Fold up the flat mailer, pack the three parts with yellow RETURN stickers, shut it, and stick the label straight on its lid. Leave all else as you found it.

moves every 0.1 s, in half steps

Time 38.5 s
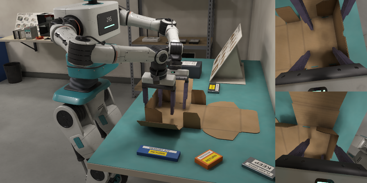C522 R516638529501598518405495531100e449559481 L532645551490595470405500531100e538569645

R504558496
R504534498
hold
hold
hold
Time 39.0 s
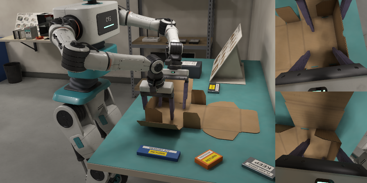C522 R517645528508597524405500532098e446562480 L532645551490595470405500531100e538569645

R500528498502500508493 L498498502
L500468502504502500500
R500528498 L520436498514500496500
R498528498 L540426499526498493500
L564438501530498491500
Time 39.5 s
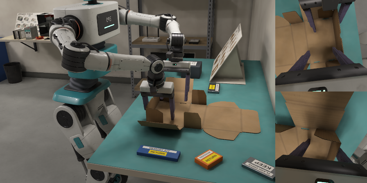C522 R517645528510597524405501532096e446562479 L534635551492597477405500531100e538561639

L582452506528500491500
L590464514524500493500
R494528500504498510505 L588476520520500494500
L577506528512500496500
L561540535
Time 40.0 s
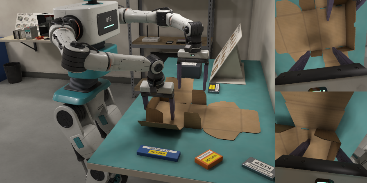C522 R517645528510596524405501532096e446562479 L557625556498600500405499530100e533554627

L537572525
L512584508
L502558498
L502522496
L504506498
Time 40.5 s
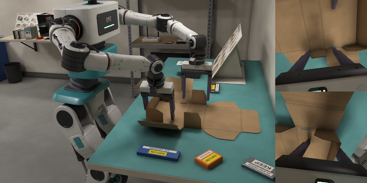C522 R518645528510596524405501532096e446562479 L561639560499600500405499530100e533561628

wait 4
L504504498
hold
hold
hold
L502498500
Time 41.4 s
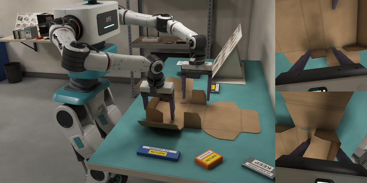C522 R518645528510596524405501532096e446562479 L561639560499600500405499530100e533561628

L498490500
L488474502502500502500
L476462507502500504500
L462458511502500506500
L452462513502500508500
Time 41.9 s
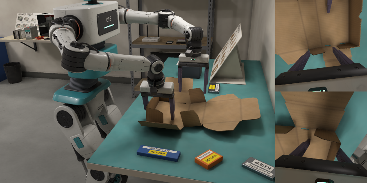C522 R517645528509596525405501532095e446562479 L556629562498600500404499530102e535556632

L444474515504502510500
L438486517506502512500
L436500517506500514500
L438510517504500514500
L444520517
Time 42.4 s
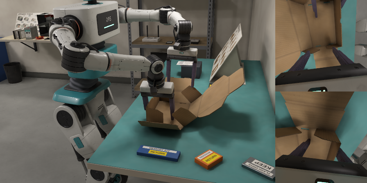C522 R517645528509596525405501532095e446562480 L542623566495600501405495530101e538553638

L452526515
L470526511
hold
hold
hold
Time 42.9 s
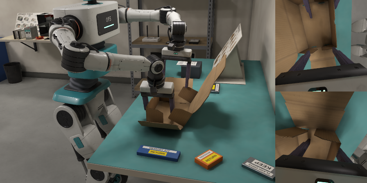C522 R517645528509596525405501532095e446562480 L538624567495600501405494530100e539553641

L494528502502500506460
L490536504502500502460
L488542506502500502460
L488544506502500502500
L492540506502500506460
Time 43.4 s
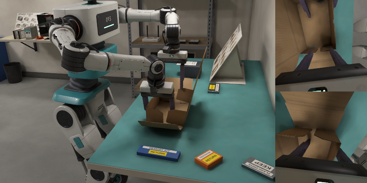C522 R517645528509596525405501532095e446562480 L535628568500600500404500530063e539554642

R494524500 L498526502502500508480
R492500500502498510500 L506518500
R490470498500494510500
R494440494498496508510
R494422490492498504500
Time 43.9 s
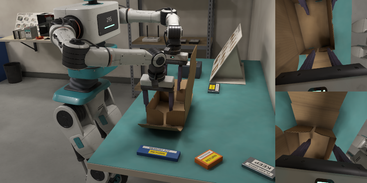C522 R516636527505597524404497529091e446559479 L534629568496600501405496530054e539555642

R492420488488500506500e502456498
R492428490490500504500e504458500
R496456494494500502495
R498488496
hold
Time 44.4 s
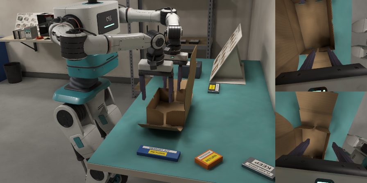C522 R514623525503598518404497529101e446551479 L534629568496600501405496530054e539555642

hold
hold
hold
hold
R506500486490460496460
R509496474480422490460
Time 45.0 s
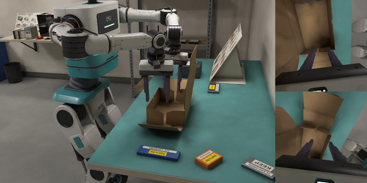C522 R515623523502599513400500510059e447551479 L534629568496600501405496530054e539555642

R511494468478410486462
R509494468478408486500
R509496468476408487500e494488498
R509500472478408488500e486488494
R509506472480408488500e480498492
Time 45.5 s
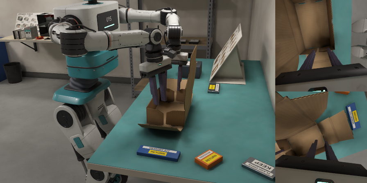C522 R517622515511599496429505429032e446549479 L534629568496600501405496530054e539555642

R509516472482412488500e474504491
R510546478486430490500
R516574486490452494500
R522592500494474496500
R526592509
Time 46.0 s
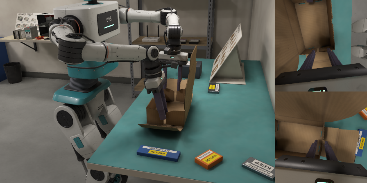C522 R521639512520598494471500404032e444554478 L534629568496600501405496530054e539555642

R518566508
R508534502
R502514500
hold
hold
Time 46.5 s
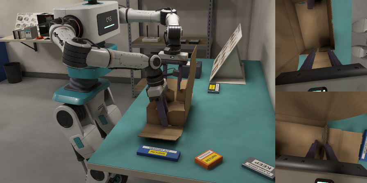C522 R522645513520598493470500405033e447558480 L534629568496600501405496530054e539555642

R502506502502500502467
hold
hold
hold
hold
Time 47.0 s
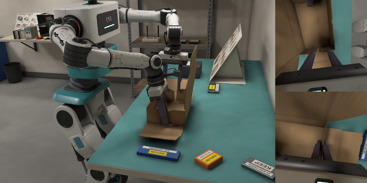C522 R522645513520598494470500404003e448558480 L534629568496600500405496530053e539555642

hold
R502508500500500500500
R502518500
R502528500 L506512502
R502530500 L506490500502500500500
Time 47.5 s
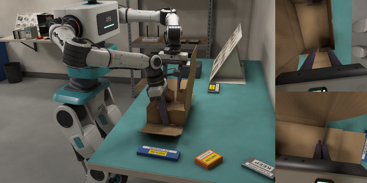C522 R522645513520598494471500404003e448559480 L534628568496600500405496529053e539555642

L506470500
L504472498
hold
hold
hold
L515484536498540496507
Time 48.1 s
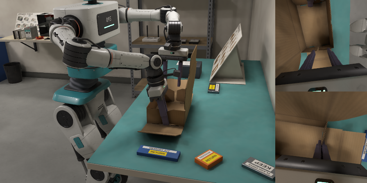C522 R522645513520598494471500404003e447559480 L535624568496600501405496530054e539553642

L528466575494582490500
L534472595490596490500
L534490597490598490500e505492626
L536500601492598490500e493498630
L538508603492596490500e479506637
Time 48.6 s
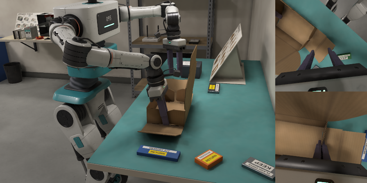C522 R522645513520598494471500404003e448558480 L542618593504600491460510591061e541549674

L540528605494594490500e469516629
L540550601498588488500
L532582571504564490500
L517600532504540494500
L500568478486520502500
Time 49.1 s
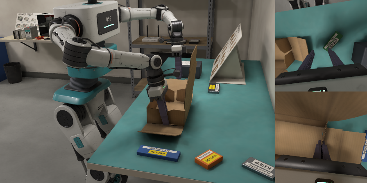C522 R522645513520598494471500404003e448558480 L550634615505599485527513595061e534557697

L485514438466506511500
L478466416464500511500
L476438407474500509500
L472428399486500504500e527478447
L470432397
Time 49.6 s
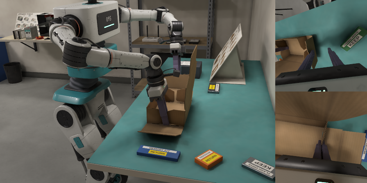C522 R522645513520598494471500404003e447558480 L544625593498592462528538588060e535558693

L470456393
L470482393
L474508405
L478528418
L487550444
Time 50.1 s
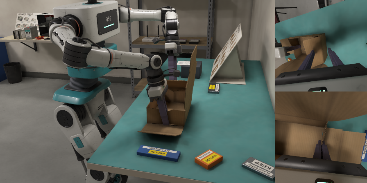C522 R522645513520598494471500404003e448558480 L536620569498592462528537589060e541557668

L493562464500500502500
L500566484504500500500
L502564498510500498500
L506548508522500494500
L506534514534500489500
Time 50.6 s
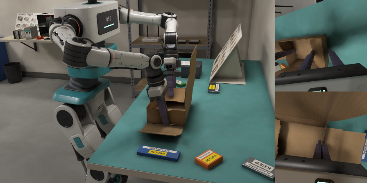C522 R523645513520598494471500404003e447558480 L534636564500595470528529591061e541562658

L508522518542500487500
L510516520544500487500
L508508514530500491500
hold
hold
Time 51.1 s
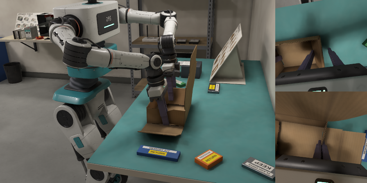C522 R523645513520598494471500404003e448558480 L535639567508600497530500595061e539558642

hold
hold
L504504500500500500460
L504504500502500500460
L504504500502500500460
L504502498500500500460
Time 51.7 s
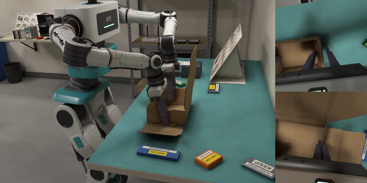C522 R523645513520598494471500404003e448558480 L535639567508600497530500595035e539558642

L504502502500500500472
hold
L506504506504500500500
hold
hold
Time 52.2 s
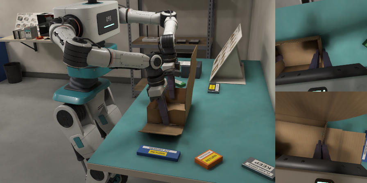C522 R523645513520598494471500404003e448558480 L536639568508600496529502596014e539558643

hold
hold
L502506496
L502510496
L502518496502500500496
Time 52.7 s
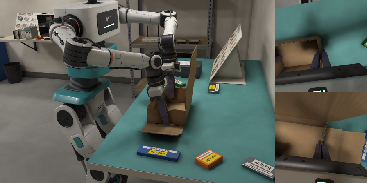C522 R523645513520598494471500404003e448558480 L536639568508600497529500596010e539558643

L502530496
L502540496
L502548496
L502554496
R500524500 L500552498
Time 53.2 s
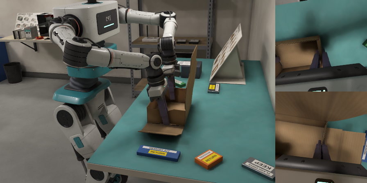C522 R523645513520598494471500404003e448558480 L536642568510599498529499596010e538560642

R502510506 L502534506e502506510
R506500520 L506518520
R515498544 L513514542
R521498562 L517512560
R521498566 L517512564500500502500
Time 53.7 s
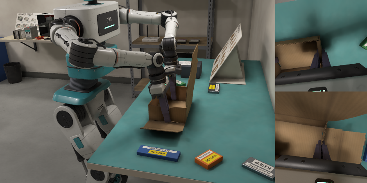C522 R525645520520598493470500404003e453559482 L539643575509600497530500596009e540559650

R519498562e545498525 L517512562
R519500564e545498527 L517512562
R517504556 L515514556
R511518534 L509526532
R504528512 L500534510
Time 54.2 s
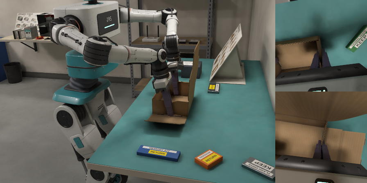C522 R529645533520598494471500404003e463560488 L543643588509600497530500595009e542557663

R502530506
L498534504
hold
hold
R502530506500500500540
R502530506500500500540
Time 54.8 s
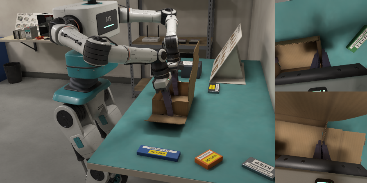C522 R529645533520598494471500404003e463560489 L543644588510599497530500595009e541558663

R502530506500502500540
R502530506500502500540
R502530506500500500540
R498530488498502502538
R493530474
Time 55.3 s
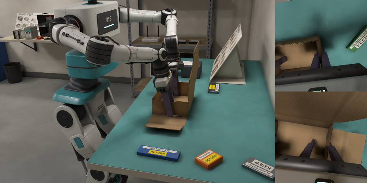C522 R531645537521598495471501404057e465560490 L543644588510599497530500596009e541558662

R491530472
R489516474
R481470470
R477420472
R480388478502500500500
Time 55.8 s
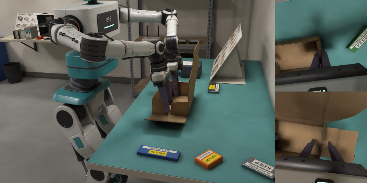C522 R527633532520598494470500405060e461556486 L543644588509600497530500595009e542558663

R473400465504500502500
R468436429508500506500
R468466401512500508500
R470480391516500508500
R470486389516498508500e425496478
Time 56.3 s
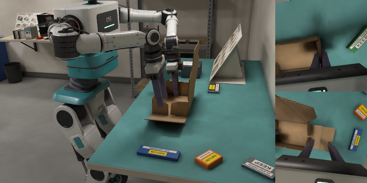C522 R518619510516599505470509405060e441550477 L543644588509600497530500595009e541558663

R470498391514498508500e436500483
R472518395510500506500e448508489
R474550405508500502500e458516493
R478578420
R487600450
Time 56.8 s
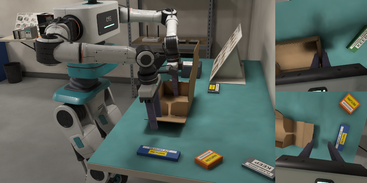C522 R511628486513598514471517406060e428553474 L543645588509600497530500595009e541558663

R498596486502500500500
R513550534514500496500
R526492573526500491500
R534440595528500489500
R536414607522500494500
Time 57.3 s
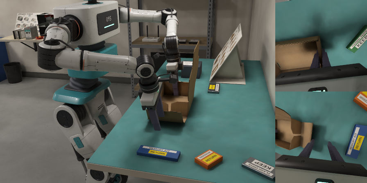C522 R515632500519593530472535410060e428557474 L543645588509600497530500595009e541558663

R536414609510500498500e530476503
R534430605e544476507
R534458605e554480511
R534486603
R532512591
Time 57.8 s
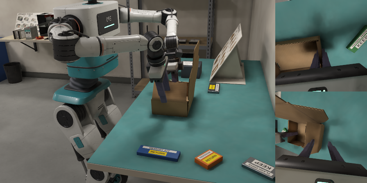C522 R524619528519593532472537411060e441552477 L543645588509600497530501595009e541558663

R528532575
R519550552
R511562530
R504566510498500502500
R500562498490500504500
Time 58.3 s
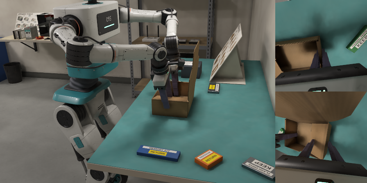C522 R527633538519593531472535411060e450558481 L543645588509600497530500595009e541558663

R498546490476500509500
R498530484462500511500
R498518478454500513500e561472533
R495512476458500513500e561470537
R498508484476500509500e535484523 Le498516502
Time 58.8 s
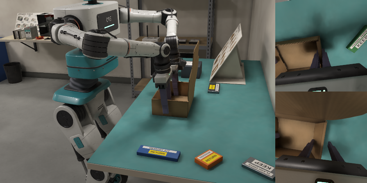C522 R526639534509600499470502405060e463554488 L543645588509600497530500595009e541558663

R502504492e508498506
R502502496498500500500
hold
hold
R502502498500500502460
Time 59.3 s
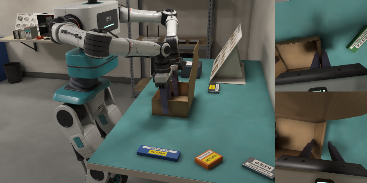C522 R526639533509600497470500405061e464554489 L543645588509600497530500595009e541559663

R502502498500500502460
R502502498500500500460
R502502498500500500460
R500502494498500502475
R500504490
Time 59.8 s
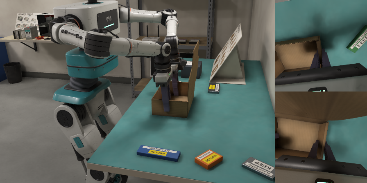C522 R526639535509600499470501404024e464554489 L543645588509600496530501595009e541559663

hold
hold
R500504490
hold
hold
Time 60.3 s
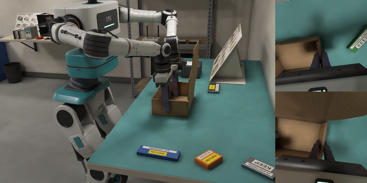C522 R526639534509600500470502405019e464554488 L543645588509600497530501595009e541559663

hold
hold
hold
hold
R502500496
